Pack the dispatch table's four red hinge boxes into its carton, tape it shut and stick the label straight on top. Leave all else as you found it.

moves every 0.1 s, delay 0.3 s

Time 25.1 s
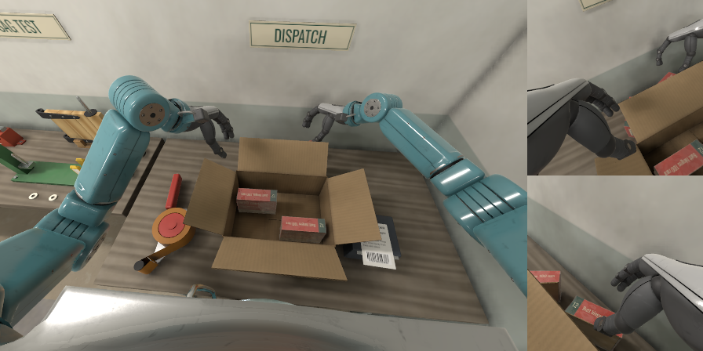C555 R539616373456590497477492597059t515510624i521584625m504584625e592573284 L477594341539592492489496401056t515489625i521418626m504417625e413591278 E505554

hold
hold
R498512500t501505500i500495500m500495500
R496524499
R494529499t500505500i500495500m500495500
R495528500t500504500i500495500m500495500
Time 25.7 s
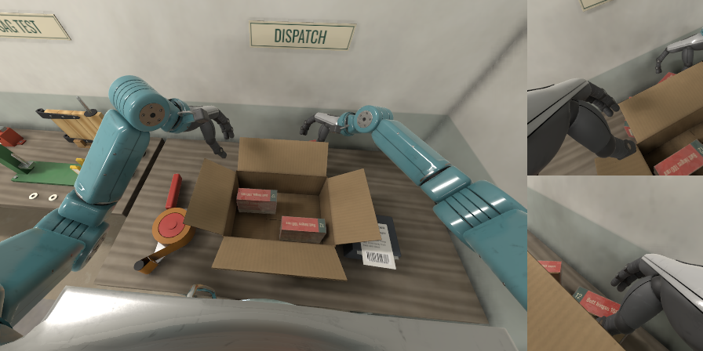C555 R538622373456590498477491597059t515510624i521584625m504584625e590576283 L477593341539592492489496401056t515489625i521418626m504417625e413591278 E505554

R496524500t500504500i500495500m500495500
R497519500t500504500i500495500m500495500
R498511500t500504500i500495500m500495500
Rt500504500i500495500m500495500
Rt500504500i501500500m499500500
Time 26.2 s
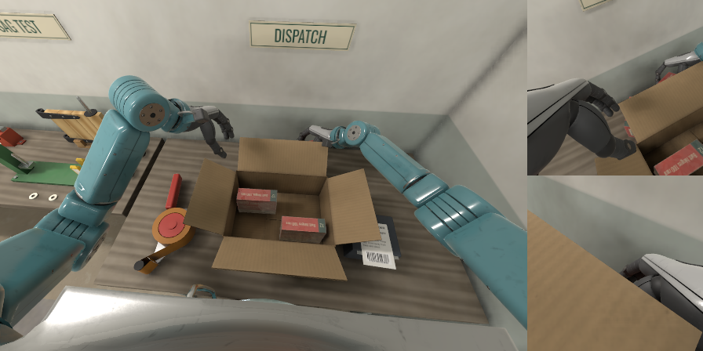C555 R536635373456590498477491597045t515516624i521576625m504576625e583580283 L477594341539592492489496401056t515489625i521418626m504417625e413591278 E505554

Rt500504500i500501500m500501500
Rt500506499i500494499m500497499
Rt501518495i499484496m500491497
Rt503530490i499476493m500486496
Rt503533488i499475492m500486496
Rt503534488i499475492m501486496
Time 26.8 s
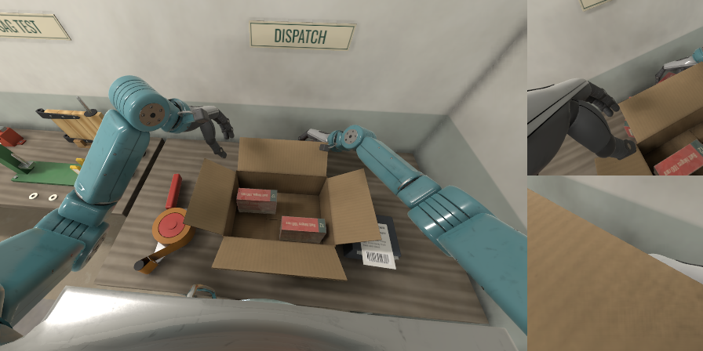C555 R535638373456590498477491597036t515522624i521572625m504573625e581581284 L477594341539592492489496401056t515489625i521418626m504417625e413591278 E505554

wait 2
Re505495502
Re508491504
Re508490504
Re507490504
Re507490505
Re506490504
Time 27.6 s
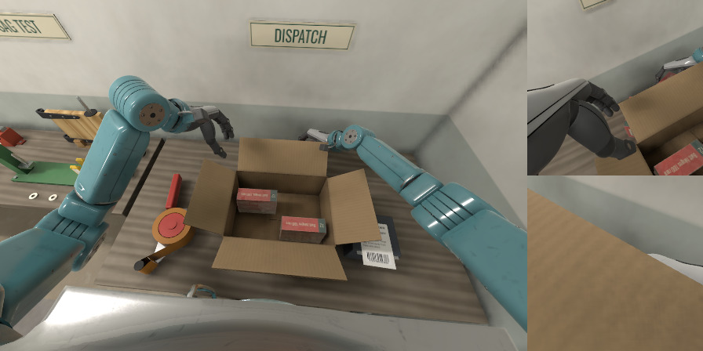C555 R535638373456590498477491597033t515523624i520571625m504572625e582579285 L477594341539592492489496401056t515489625i521418626m504417625e413591278 E505554

hold
hold
R500499499
R500496500
R500492501
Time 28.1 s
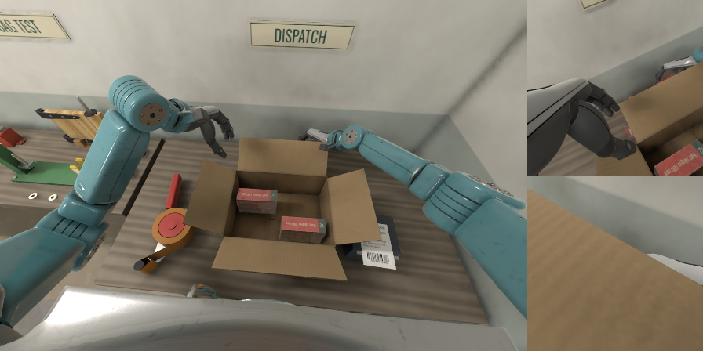C555 R535638373456590498477491597033t515523624i520571625m504572625e585574287 L477594341539592492489496401056t515489625i521418626m504417625e413591278 E505554

R499485502
R498476503
R498467504
R498458504
R495452503e514476506 L500500499
